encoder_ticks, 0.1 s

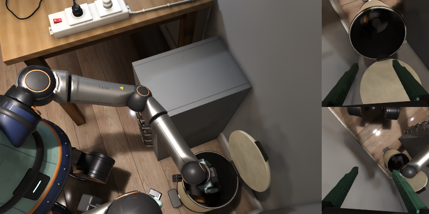R joints 132 -17 -125 29 -31 106 -139, 472 40 897, 0 0 -100, 0 100 0, 80. L joints 63 29 -67 69 41 -82 71, 610 269 517, 33 25 -91, -57 82 2, 80. Torso joints 27. Camera 501 50 1443, -17 40 -90, 92 40 0
3549,1854,630,2375,1691,3256,471,80,2761,2382,1282,2831,2519,1120,2859,80,27

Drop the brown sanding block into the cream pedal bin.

done
